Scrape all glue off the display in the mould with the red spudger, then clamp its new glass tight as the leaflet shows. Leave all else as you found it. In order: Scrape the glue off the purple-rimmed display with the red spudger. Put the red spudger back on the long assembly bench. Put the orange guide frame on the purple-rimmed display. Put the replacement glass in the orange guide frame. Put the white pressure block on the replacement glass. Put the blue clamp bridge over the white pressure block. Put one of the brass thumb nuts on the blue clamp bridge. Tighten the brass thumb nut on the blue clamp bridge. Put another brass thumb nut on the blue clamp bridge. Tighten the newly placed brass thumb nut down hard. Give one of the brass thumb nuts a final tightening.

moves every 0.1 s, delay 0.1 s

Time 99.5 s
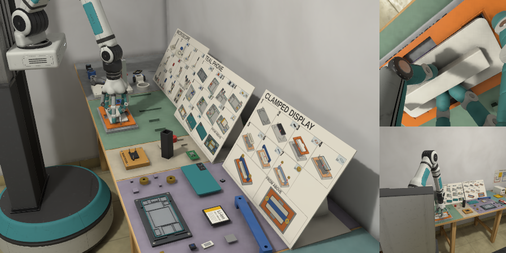C527 R419677632499600500593500536022t500476646i589472645m509514646r491514646l411471645e379523650

Rt500497500i504499498m503503500r497503500l496499498
R499500500t500492500i510497495m507508500r492509500l489497494
Ri517494490m507508501r493509501l487496492
Rt500496501m505507501l487496492
R499498500i510496493m503505501l490497493
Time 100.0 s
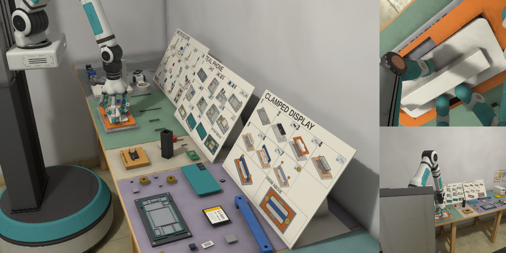C527 R419677632499600500593500536039t500469646i601468638m515520646r484521646l401468639e380523650

R499494500t500501501i508497494m503504501l492498494
R499489500t500503500i507498494m501502500l491497493
R499482500
R499478500m500499500
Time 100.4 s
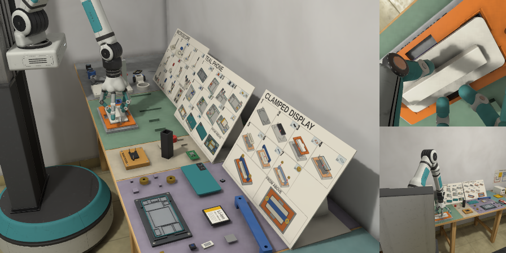C527 R419674632499600500593500536043t500470647i611464631m517524647r483523646l389464631e378521651

R499478500
R499480500
R499488500
R500496500
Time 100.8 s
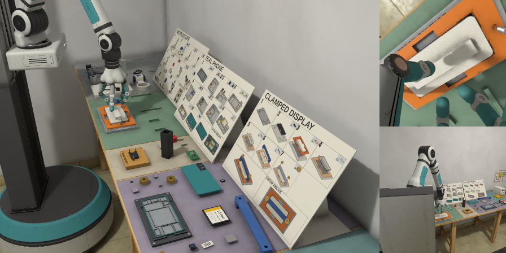C527 R419665632500600500593500536042t500471647i612464629m517523647r483523646l387463629e371516654

hold
hold
R499496500499500498500
R498493500498500495500
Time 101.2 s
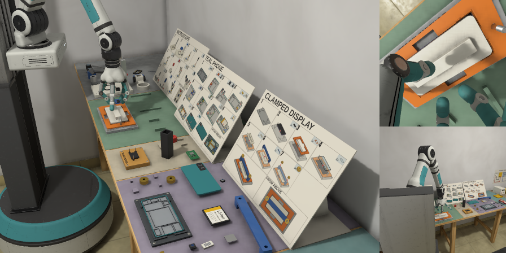C527 R420665632500600500593500536041t500471647i612464629m517523647r483523646l387463629e371516654

R498491500497500494500
R498490500497500493500
R498491501497500494500
R499493500498500495500
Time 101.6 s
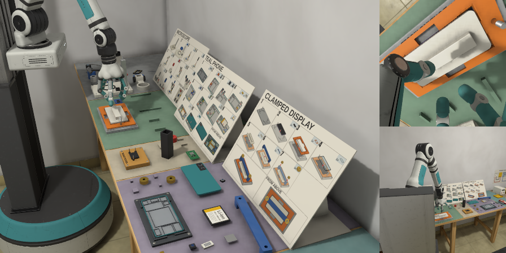C527 R419661632509599496593493536041t500471647i612464629m517523647r483523646l387463629e366512657

hold
hold
hold
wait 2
B500497500
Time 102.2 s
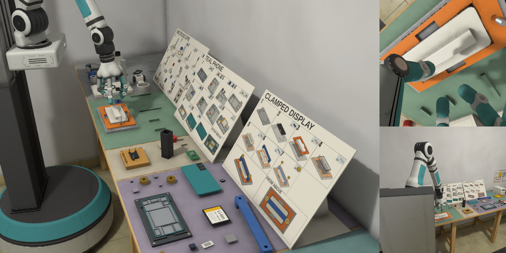C527 R420660632512599495593490536041t500471647i612464629m517523647r483523646l387463629e363511658

B501491500
B501485500
R500500498500500500500 B502480500
B502474501
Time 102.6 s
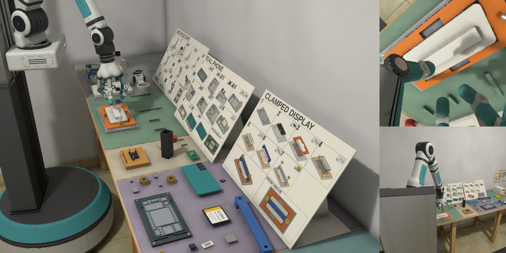C527 R420660629512599495593490536041t500471647i612464629m517523647r483523646l387463629e364511654

B503468501
B503463501
B504458500
B504453500
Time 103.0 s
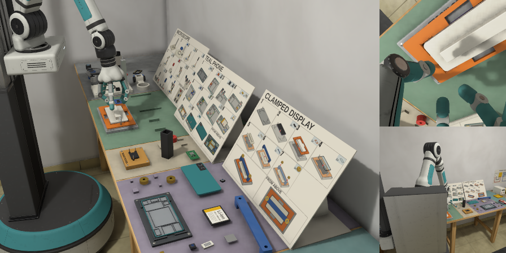C527 R424660616512599494593490536041t500471647i612464629m517523647r483523646l387463629e368511641

B504449501
B505445501
B505441501
B505438501
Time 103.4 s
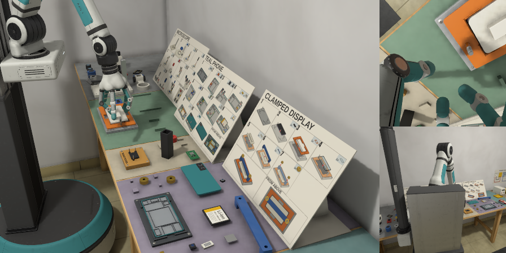C527 R430660594512599494593490536041t500471647i612464629m517523647r483523646l387463629e373511619

B506435501
B506433501
B506431501
B506430501
